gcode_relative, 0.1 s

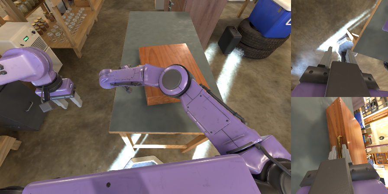R 630 -25 68, 59 -69 -42, 2 -51 86, 19. L 389 255 162, 0 0 -100, 2 -100 0, 46. Base. Camera 119 -8 583, 53 -6 -84, -12 -99 0

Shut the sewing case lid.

T1 G91 G1 X-2.6 Y2.9 Z2.0 A0.1 B0.0 C0.0 S18.7
